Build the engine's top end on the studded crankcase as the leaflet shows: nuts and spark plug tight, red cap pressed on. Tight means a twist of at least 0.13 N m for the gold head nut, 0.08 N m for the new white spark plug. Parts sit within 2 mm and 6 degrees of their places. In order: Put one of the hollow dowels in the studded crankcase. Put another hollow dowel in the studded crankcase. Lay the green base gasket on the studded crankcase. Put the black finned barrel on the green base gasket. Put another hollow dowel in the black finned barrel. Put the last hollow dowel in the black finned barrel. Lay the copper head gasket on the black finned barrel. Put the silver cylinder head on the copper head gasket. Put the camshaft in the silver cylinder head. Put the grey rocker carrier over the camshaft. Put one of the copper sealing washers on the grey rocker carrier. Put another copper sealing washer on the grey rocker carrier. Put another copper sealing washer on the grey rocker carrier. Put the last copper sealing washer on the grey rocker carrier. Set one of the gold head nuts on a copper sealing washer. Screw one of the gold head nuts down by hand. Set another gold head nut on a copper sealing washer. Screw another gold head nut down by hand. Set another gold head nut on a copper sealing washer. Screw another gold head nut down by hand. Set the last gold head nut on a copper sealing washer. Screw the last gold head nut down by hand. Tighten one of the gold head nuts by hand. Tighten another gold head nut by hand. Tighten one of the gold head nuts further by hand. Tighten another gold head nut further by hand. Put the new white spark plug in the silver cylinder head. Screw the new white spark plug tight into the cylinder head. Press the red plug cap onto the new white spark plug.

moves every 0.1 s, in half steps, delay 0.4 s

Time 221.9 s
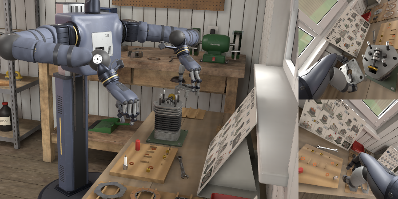C517 R489614542500600500588500452010t515529624i515564625m507544574r490540566l479539560e388558563 L547603639499600499435500576077t515498625i523406626m506406625r490458556l478458551e561564733

L462470458500464500500e477454415
L462508458500464500500e474448428
L464538459500466500500e468452431
L468554463500468500500e467458438
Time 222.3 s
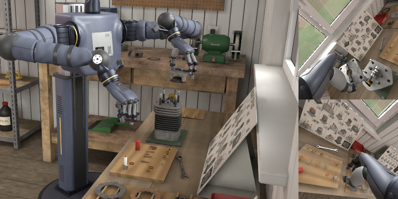C517 R489614542500600500588500452010t515529624i515564625m507544574r490540566l479539560e388558563 L539585630499600500416500555077t515498625i523406626m506406625r490458556l478458551e559553712

L477550474500478500500e474470455
L486534485499486499500e483492468
L494516495e492500485
hold
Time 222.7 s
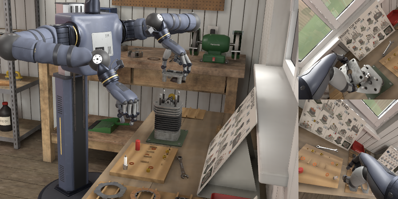C517 R489614542500600500588500452010t515529624i515564625m507544574r490540566l479539560e388559563 L531592621499600500405499531077t515498625i523406626m506406625r490458556l478458551e552543696

hold
Lt502470498i500514500r499499499
hold
hold
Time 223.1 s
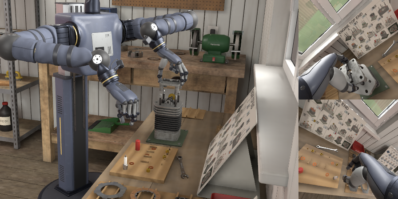C517 R489614542500600500588500452010t515529624i515564625m507544574r490540566l479539560e388558563 L529597619500600499403500525077t515498625i523406626m506406625r490458556l478458551e550541692

L499508501
L496516502499498501500
L496518502
L497520500
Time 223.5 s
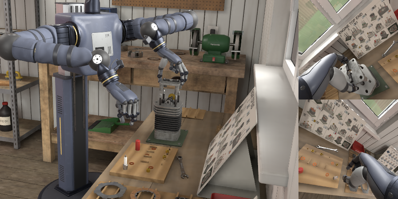C517 R489614542500600500588500452010t515529624i515564625m507544574r490540566l479539560e388558563 L529597619500600499403500525077t515498625i524406625m506406625r490457556l478458551e550541692

L500526500
L500532500
L499534501
L499530501
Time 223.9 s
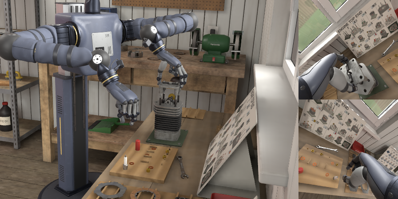C517 R489614542500600500588500452010t515529624i515564625m507544574r490540566l479539560e388558563 L528601619499600499403500524077t515498625i524406625m506406625r490457556l478458551e550544692

L500524500
L500518500
L500514500
L500512500
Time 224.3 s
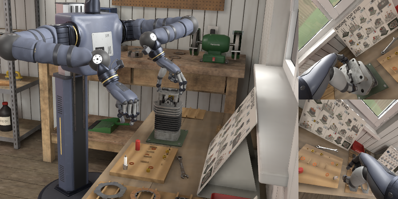C517 R489614542500600500588500452010t515529624i515564625m507544574r490540566l479539560e388558563 L528608619499600499403500524077t515498625i524406625m506406625r490457556l478458551e551548691

hold
L499502501
hold
hold
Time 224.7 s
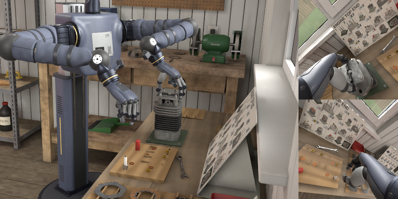C517 R489614542500600500588500452010t515529624i515564625m507544574r490540566l479539560e388558563 L528612619499600499403500524077t515498625i524406625m506406625r490457556l478458551e551550690

Lt502478499i499510501m499513499
Lt501492500i500503500m500504500
Lt500501500i500499500m500499500
Lt500502500i500498500m500498500
Lt500503500i500497500m500497500
Lt500504500i500496500m500496500
Lt500506500i500495500m500495500r500502504l500501504
Li500497500r500501504l500501503
Lt500503500r500502507l501502506
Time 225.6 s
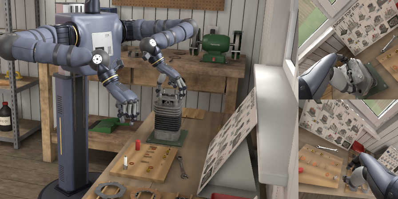C517 R489614542500600500588500452010t515529624i515564625m507544574r490540566l479539560e388558563 L528613619499600499403500524084t515502624i524403625m506403625r490457556l478458551e551551690

Ll501501502
Lr500500504l501502503
Lr500500502l501501503
Lr500500502
Lr500500502
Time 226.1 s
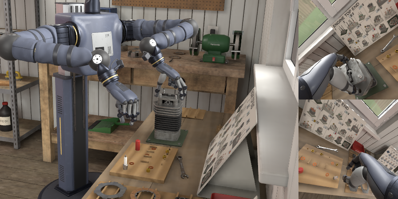C517 R489614542500600500588500452010t515529624i515564625m507544574r490540566l479539560e388558563 L528613619499600499403500524094t515507624i524399625m506399625r490459561l478460555e551551690

Lr500500502
Ll500499501
Rt500496501i500506501
Rt499484502i499519502
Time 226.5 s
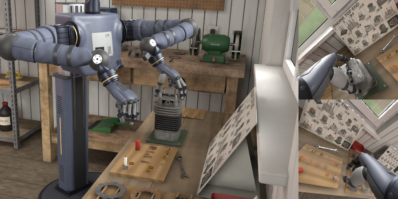C517 R489614542500600500588500452010t515529624i515564625m507544574r490540566l479539560e388558563 L528613619499600499403500524094t515508624i524399625m506399625r490459566l479461559e551551690

Rt499469501i499529501
Rt500467499i500530498
Rt501473497i501523496
hold
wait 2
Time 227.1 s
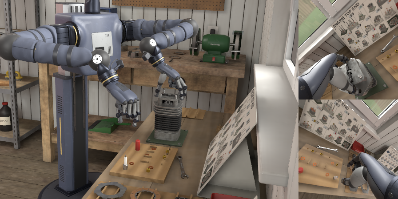C517 R489614542500600500588500452043t514508627i514588628m507544574r490540566l479539560e388558563 L528613619499600499403500524094t515508624i524399625m506399625r490459566l479461560e551551690

hold
hold
hold
hold
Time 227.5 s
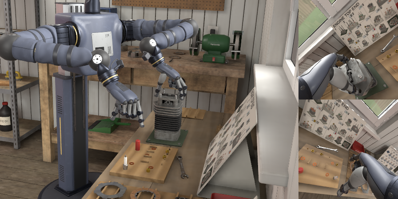C517 R489614542500600500588500452071t516488623i515605624m507544574r490540566l479539560e388558563 L528613619499600499403500524094t515508624i524399625m506399625r490459566l479461560e551551690

R505490507500496500500t500504501i500496501 L500486500
R511486515500490500500t500516501i500485501 L500470500e499476504
R523518529500480500500t500517499i500484498 L501460501
R532558542500472500500t500514495i500487494 L504458504
R537578549500466500500t500511488i501487483 L528470523501506499500
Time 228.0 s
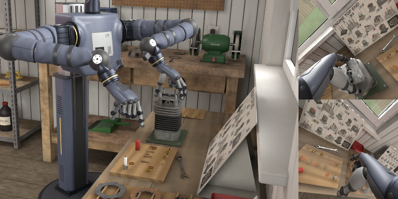C517 R489614542500600500588500452072t515488623i515605624m507544574r490540566l479539560e388558563 L528612619499600499403500524094t515508624i524399625m506399625r490459566l479461560e551550690

R540582552500462500500t501511485i501489485 L553486545501514499500
R543584554500462500500t501512488i501490490e548524495 L570496560500516500500
R541582553500464500500t501513493i501490497 L576500565500518500500e534504609
R537578549501466499500t499502498i500500499 L577502567501518501500e526502612
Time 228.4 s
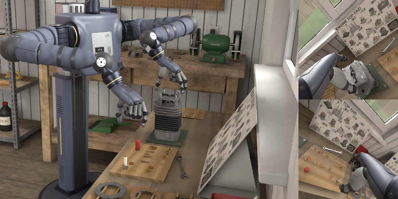C517 R494621549500600500595500468044t515506621i515586621m507544574r490540566l479539560e393562562 L529604620500600499403500525094t515508624i524399625m506399625r490459566l479461560e552545694

R531576544500470497500t500502499i501498499m500500498r500500498l500501498 L576504565500518500500e517506615
R518562527499480499500t500501499i500497500m500499500r499500500l500501500 L574504567500518500500e509516616
R508540512500492500500i500496501 L576502568500518500500e499514609
R503520506t500502500i500497501m500500501r500500501l500500501 L577502567500518500500
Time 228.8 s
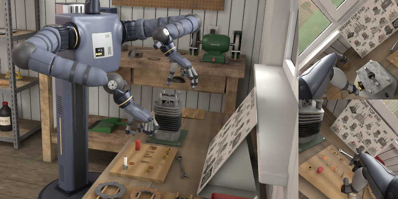C517 R503639561499600500600501497022t517521607i517572608m507544574r490540566l479539560e405568561 L545603633500600499407500537094t515508624i524399625m506399625r490459566l479461560e559546718

Rt500501500i500499500 L576502565500518500500
Rt500503500i500498499m500500498r500500498l500500498 L576502565500518500500
Rt500499500m499500500r500500501l500499500 L576502565501518499500
Rt500501499i500497499m500500499r500500499l500500499 L571502561501516499500
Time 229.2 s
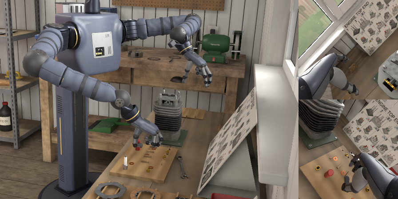C517 R507651566499600500600501509019t517522606i517570608m507543574r490540566l479540560e410573562 L562604648499600499413500550094t515508624i524399625m506399625r490459566l479461560e560549743

Rt501501500i500501500m500500501r500500501l501500501 L565502556500516500500e477504555
Ri500499500r500500499l501500500 L549502541500512500500e483500536
Ri500501501m500500501r500500501 L530500527500506500500
L515500513
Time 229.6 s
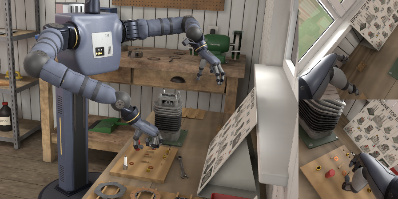C517 R507651566500600500600500509017t516524606i517568607m506543573r490540566l478539559e410573562 L579604663500600500421500561094t515508624i524399625m506399625r490459566l479461560e555553761

hold
hold
hold
L500500500500502500500
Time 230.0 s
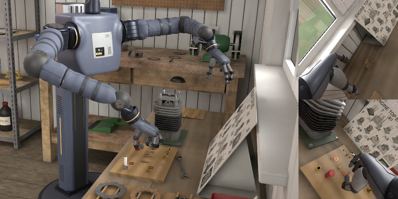C517 R507651566500600500600500509015t517525606i517568608m506543574r490540566l479539559e410573562 L588605671499600500426499567094t515508624i524399625m506399625r490459566l479461560e552554766

R500502500
R499510499
R499518499
R500522497500498497500
R500524497
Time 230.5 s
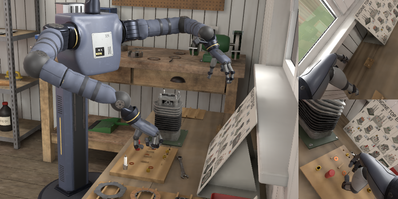C517 R507651566500600500600500509015t517525606i517568608m506543574r490540566l479539559e410573562 L589605671499600500426499568094t515508624i524399625m506399625r490459566l479461560e552554766

R499520499500500500500
R500516500
R499510501
hold
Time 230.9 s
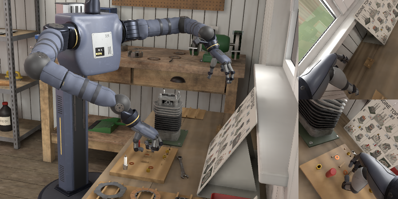C517 R507655566501600500600499510016t517525606i517568608m506543574r490540566l479539559e410575562 L589605671499600500426499568094t515508624i524399625m506399625r490459566l479461560e552554766

Ri500501500 L499500499
hold
Rt500504500i500497500
Ri500496501
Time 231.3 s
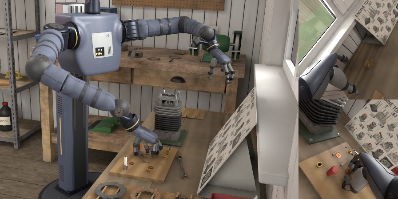C517 R507658566501600500600499510015t517525606i517568607m506543574r490540566l479539559e411576562 L589605671499600500426499568094t515508624i524399625m506399625r490459566l479461560e552554766

Rt500504501i500498501
Rt500503500i500501500
hold
Rt500502500
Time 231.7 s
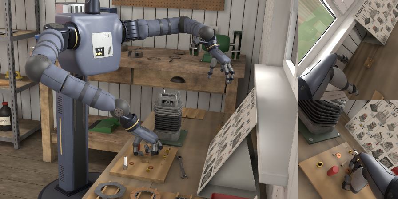C517 R507658566501600500600499510014t517527606i517567607m506543574r490540566l479539559e411576562 L588605671499600500426499568094t515508624i524399625m506399625r490459566l479461560e552554766

Rt500498500i500498500
Rt500500499i500496499m500500498r500500498l500500499
Rt500501499i501495499m500500497r500500497l500500497
Rm500500497l501500497
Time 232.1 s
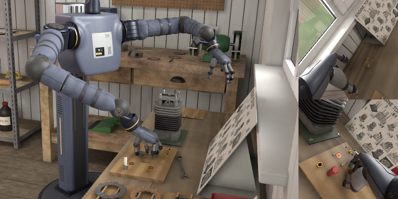C517 R507658566501600500600499510010t517531606i517568607m506543574r490540566l479539559e411576562 L588605671499600500426499568094t515508624i524399625m506399625r490459566l479461560e552554766

Rt500503499i500496499m500500497r500500497
Rt500501500i500499500m500500497r500500497l501501498
Ri500500501m500500497l500500498
Ri500500501m500500497r500501498l500501498
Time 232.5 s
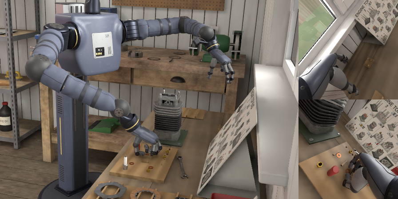C517 R507658566500600500600500510007t517531605i518564606m506543571r490540564l479539557e411576562 L588605671499600500426499568094t515508624i524399625m506399625r490459566l479461560e552554766

Rm500500499
Rt500501501i500499501l500501500
Rt500501500
Rt500502500i500499500
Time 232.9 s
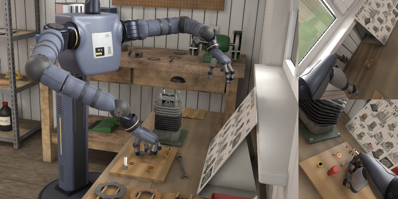C517 R507658566501600500600500510005t517533605i518562606m506544568r490540561l479540555e411576562 L588605671499600500426499568094t515508624i524399625m506399625r490459566l479461560e552554766

Ri500498500
Rt500499500i500501500m500500502r500500501l500500501
Rt500495502i499504501m500500505r500500503l500500502
Rt500493501i499507501m500500506r500500504l500500503
Rt500492502i499507501m500500502l500500502
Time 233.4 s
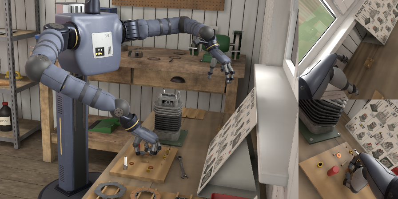C517 R507658566501600500600499510004t517533606i518561607m506544567r490541560l479540554e411576562 L588605671499600500426499568094t515508624i524399625m506399625r490459566l479461560e552554766

Rt500493502i499506501m500500502l500500502
Rt500495501m500500502r500500502 L500500500
Rt500496500i500503501
Ri500502501l500499501
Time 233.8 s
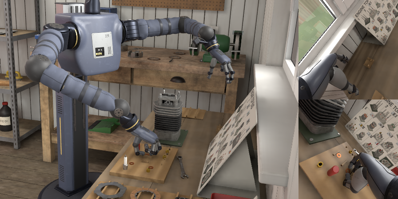C517 R507658566501600500600499510010t517529606i518565607m506543573r490541563l478540557e411576562 L588605671499600500426499568094t515508624i524399625m506399625r490459566l479461560e552554766

hold
Rt500501500i500499500m500500499l501499501
Rt500505499i500496499m500500497r500500498l501500499
Rt500506499i500495499r500500497l501500497
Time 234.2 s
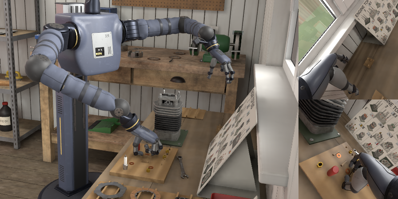C517 R507658566501600500600499510017t517524606i517569607m506543574r490541566l478540558e411576562 L588605671499600500426499568094t515508624i524399625m506399625r490459566l479461560e552554766

R500500500m500500497
R500488500m500500497r500500497l500500498
R501474501i500500501m500500497r499500497l500500498
R501468501t500496501i500504501m500500504r500500502l500499502
R501470501r500499503l500499504
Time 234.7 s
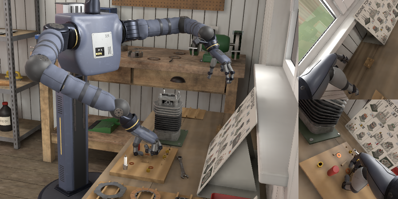C517 R507658566500600500600500510012t517528605i518566606m506543572r490541564l479540557e411576562 L588605671499600500426499568094t515508624i524399625m506399625r490459566l479461560e552554766

R500482500r500499503l500500504
Ri499501500r500500502
hold
hold
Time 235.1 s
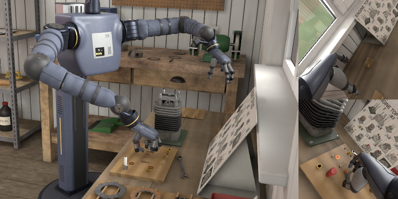C517 R507653566500600500600500510013t517527606i518567607m506543572r490540563l479539557e409574562 L588605671499600500426499568094t515508624i524399625m506399625r490459566l479461560e552554766

hold
hold
R500498500
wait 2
R500484500
R500472500
R500492500
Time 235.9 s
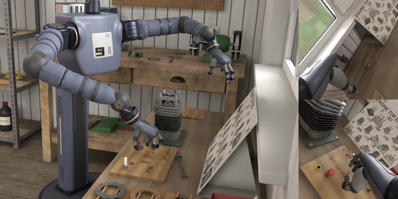C517 R507651566500600500600500510016t517525606i517568607m506543574r490540566l479539560e409574562 L588605671499600500426499568094t515508624i524399625m506399625r490459566l479461560e552554766

R501522499500502503500
R501524499
R500508500500500500500
hold
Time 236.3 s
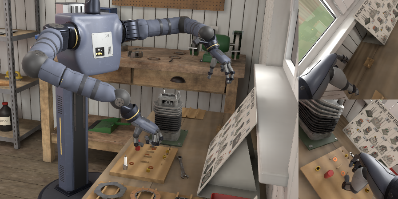C517 R507648566501600500600499510016t517525606i517568607m506543574r490540566l479539560e408573562 L588605671499600500426499568094t515508624i524399625m506399625r490459566l479461560e552554766

hold
R500510500
R500520500
R500522500500498497500
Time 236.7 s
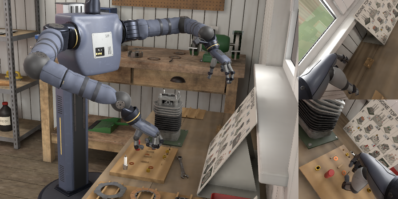C517 R507651566499600500600501509016t517525606i517568607m506543574r490540566l479539560e409574562 L589605671499600500426499568094t515508624i524399625m506399625r490459566l479461560e552554766

R499520499
R500520500500500500500
R500516500
R500508500
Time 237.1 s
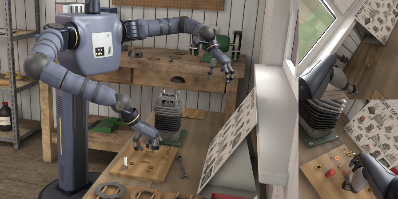C517 R507654566500600500600500509016t517525606i517568607m506543574r490540566l479539560e410576562 L588605671499600500426499568094t515508624i524399625m506399625r490459566l479461560e552554766

hold
hold
R500502500t500505500i500496501
hold
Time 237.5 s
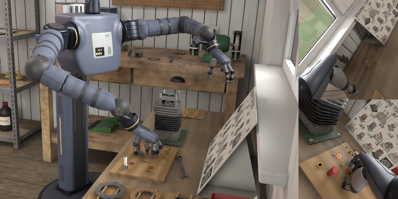C517 R507658566500600500600500510016t517525606i517568607m506543574r490540566l479539560e411577563 L588605671499600500426499568094t515508624i524399625m506399625r490459566l479461560e552554766

Ri500496500
Rt500502500i500501500
Ri500501500
Rt500501500
Rt500502500
